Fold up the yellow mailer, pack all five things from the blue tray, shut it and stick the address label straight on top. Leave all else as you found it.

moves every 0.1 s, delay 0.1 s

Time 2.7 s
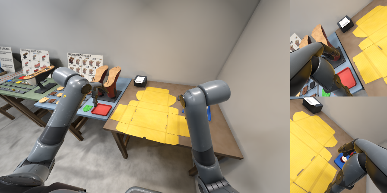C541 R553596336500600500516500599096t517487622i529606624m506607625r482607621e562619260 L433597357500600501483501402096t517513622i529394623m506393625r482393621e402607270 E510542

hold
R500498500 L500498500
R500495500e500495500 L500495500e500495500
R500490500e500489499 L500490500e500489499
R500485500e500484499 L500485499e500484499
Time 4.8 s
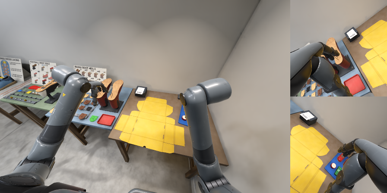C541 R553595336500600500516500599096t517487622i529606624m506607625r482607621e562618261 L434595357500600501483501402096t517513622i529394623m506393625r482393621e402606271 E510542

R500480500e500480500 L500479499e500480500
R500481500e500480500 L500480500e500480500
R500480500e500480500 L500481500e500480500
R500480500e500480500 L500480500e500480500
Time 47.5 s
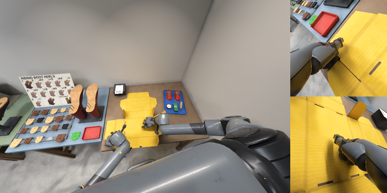C551 R512699328513599493417515553000t567595580i527581605m506583608r484579606e594599289 L447699298520598497596480482000t567405579i527419605m506415610r484421606e428622215 E483552

L505500503e500501503
L504496503m500504501e498500501
L503492503e499500499
L504487503m500507500e500500498
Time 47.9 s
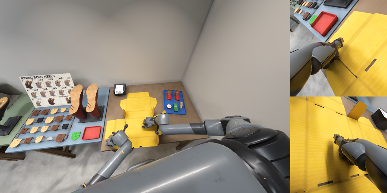C551 R512699328513599493417515553000t567595580i527581605m506582608r484579606e594599289 L449697298520598497596480482000t567405579i527419605m506410611r484421606e428622215 E483552

L506484504m500508499e500500498
L509482504499500498500m500509499e501500499
L512480504499500497500m500510498
L517479504499501495500m500510498
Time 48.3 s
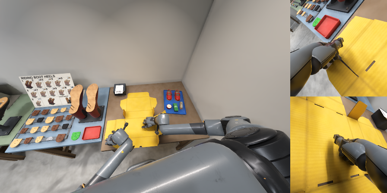C551 R512699328513599493417515554000t567595580i527581605m506582608r484579606e594599289 L450690298520598496596480483000t567405579i527419605m506411612r484421606e428622215 E483552

L522480505499501493500m500510498
L526484505498501493500m500509500
L527489504498501494500
L528496502499504497500
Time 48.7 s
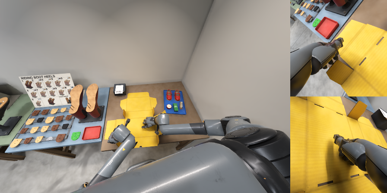C551 R512699328513599493417515553000t567595580i527581605m506582608r484579606e594599289 L460680299528596495594472482000t567405579i527419605m506421608r484421606e433623216 E483552

L527503501500509502500m500499502
L524510499501516505500m500497502e497500508
L521517496502521506500m500496503e491499507
L519524491503526507500m500495502e487498503
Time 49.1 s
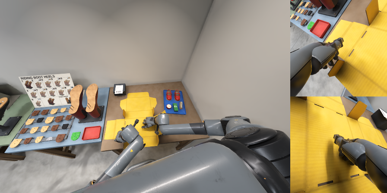C551 R512699328513599493417515553000t567595580i527581605m506582608r484579606e594599289 L471681298522597492591477465000t567405579i527419604m506421610r484421606e432623219 E483552

L518526488504530507500m500496500e484497500
L515526489505531507500m500497499e482496502
L512525492506529506500e482495504
Rm500520507 L508524495505523504500m500499500
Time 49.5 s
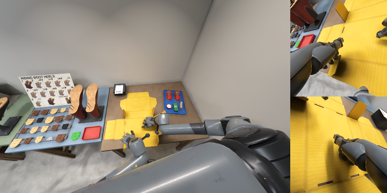C551 R512699328513599493417515553000t567595580i527581605m506582608r484579606e594599289 L478692293506600493569491428000t567405579i527419605m506416611r484421606e426622220 E483552

L505522498503515502500
L502516500502508501500
L501506501501504499500
L497490500498504498500
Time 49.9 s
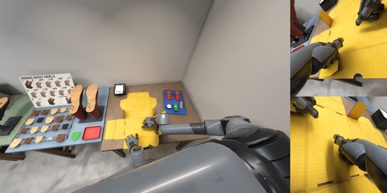C551 R512699328513599493417515553000t567595580i527581605m506582608r484579606e594599289 L480698292500600498554498416000t567405579i527419605m506416609r484421606e424621221 E483552

L491470500497508498500m500499503
L479455498496516498500e456482494
L471451495495523498500e442471495
Rm500521506 L472462493494527498500m500500499e445466499
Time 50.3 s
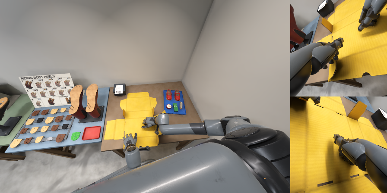C551 R511699328513599493417515553000t567595580i527581605m506582608r484579606e593599288 L476686290502600495542495409000t567405579i527419605m506415611r484421606e413617218 E483552

L477475493494530499500e453464503
L481483494494531500500e460464506
L482486494494530501500e465463509
L483490494494530500500e470463511
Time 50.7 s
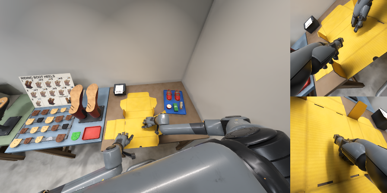C551 R512699328513599493417515553000t567595580i527581605m506582608r484579606e594599289 L466673285499599487499487401000t567405579i527419605m506415611r484421606e392602219 E483552

R500511498 L483493494494530500500e474463513
R499503498 L484497493493530499500
R494493498496501497500m500521506 L484499493493530499500
R475489494496512497500 L484501492493530498500
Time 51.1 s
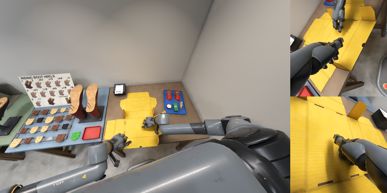C551 R512698327514599493417516553000t567595580i527581605m506587611r484579606e595599289 L459670281491598481456479413000t567405579i527419605m506415611r484421606e381586224 E483552

R453489490497525498500m500508502e472530487 L485501489493530498500
R440494487499531499500m500494500e455540481 L484502488493530498500
R440501488500531499500m500485497e446539479 L485503488493530498500
R460509492500520499500m500485496 L487504489493530499500
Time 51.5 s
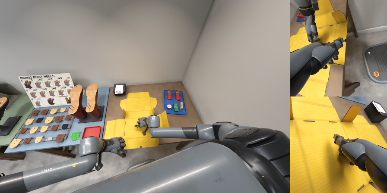C552 R495695322512598485437519575000t567595580i527581605m506601615r484579606e584609283 L453670275483596478422474444000t567405579i527419605m506415611r484421606e376572231 E483552

R485513498501508500500m500490497 L489505492493530499500
R499515500 L494506495493530499500
R502514500500500500500 L497508497493529499500
R503514498 L498525502495519499500
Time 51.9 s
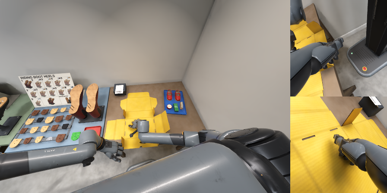C552 R484699321508598484452518586000t567595580i527581605m506583608r484579606e572616278 L447673271474594480404472493000t567405579i527419605m506415611r484421606e378565247 E483552

R503514497m500502503 L498543509
Rm500503504 L499534508499502500500
R504513497m500503505
L500502502
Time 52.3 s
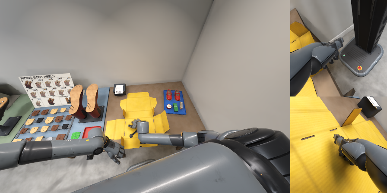C551 R484700322508599487452515586000t567595580i527581605m506582607r484579606e572617278 L447685273472594480404473505000t567405579i527419605m506415611r484421606e383572254 E483552

R504513496m500505506
Rm500506507
L500503504e502500504
Rm500507508 L500507506500499500500e504502506
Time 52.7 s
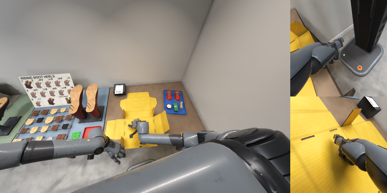C551 R484699322508599488452514586000t567595580i527581605m506581608r484579606e572617279 L447686274472594480404473505000t567405579i527419605m506415611r484421606e383572255 E483552

Rm500508508 L500506509
Rm500510508 L499502511
R505514496 L499492516
Rm500512507 L498483521
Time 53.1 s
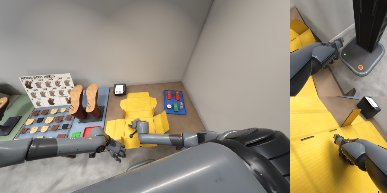C551 R483699322508599488452514586000t567595580i527581605m506581609r484579606e572617279 L447687276472594480404473504000t567405579i527419605m506415611r484421606e384573257 E483552

Rm500512507 L497480529
Rm500512507 L497482534
Rm500513507 L498487536
L498492536
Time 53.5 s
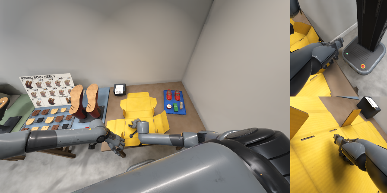C551 R484699322508599488452514586000t567595580i527581605m506582610r484579606e572617279 L446679287472594480404473505000t567405579i527419605m506415611r484421606e385568262 E483552

L496498537
Rm500513507 L496502537
Rm500514507 L497506534r500499500
R504515497 L497509530
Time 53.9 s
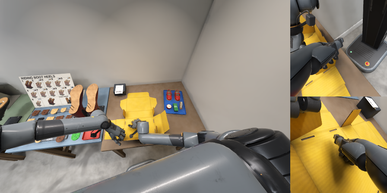C551 R484699322508599488452514586000t567595580i527581605m506582610r484579606e572617279 L445678301473594481404473505000t567405579i527419605m506415611r484422605e389570267 E483552

L497510522
L498509515e509505508
Rm500515506 L498508508m500500501e506502506
L498507504
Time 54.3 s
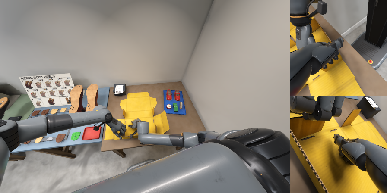C551 R484699322507599488452514586000t567595580i527581605m506583610r484579606e572617279 L445680308473594481404473505000t567405579i527419605m506416610r484421605e392572270 E483552

L498506501499500501500m500499502
hold
hold
R504489499495503498500 L497495494m500497502
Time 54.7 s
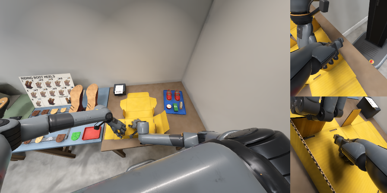C551 R484699322507599488452514586000t567595580i527581605m506583610r484579606e572617279 L445681309473594481404474504000t567405579i527419605m506417610r484421605e393573270 E483552

R506463500495509498500m500515506e513495502 L498484490
R513450507496520499500m500504501e514496498 L499473493
R522452510497529500500m500491497e511499490 L502469496500498501500m500499501
R526463511499532500500m500488496e505502485 L509481503504487500500m500500499
